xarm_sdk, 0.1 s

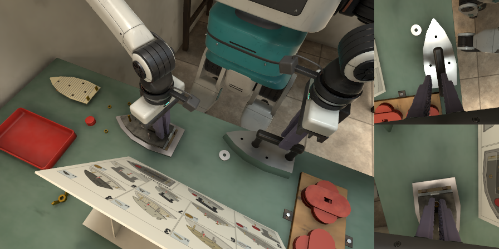R 431 -80 37, 0 0 -100, 99 -16 0, 10. L 327 211 121, 0 0 -100, -99 -14 0, 21. Base. Camera 666 118 580, -46 -24 -86, -52 85 4
right.set_servo_cartesian([431.2, -80.4, 37.3, -180.0, -0.2, 81.1])
right.set_gripper_position(63)
left.set_servo_cartesian([327.2, 210.7, 121.0, 179.9, 0.0, -82.2])
left.set_gripper_position(137)
base.move(0.0, 0.0, 0.0)

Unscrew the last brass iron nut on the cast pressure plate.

right.set_servo_cartesian([430.3, -80.7, 37.3, -180.0, -0.2, 109.6])
right.set_gripper_position(44)
left.set_servo_cartesian([327.3, 210.7, 121.4, 179.9, 0.0, -82.2])
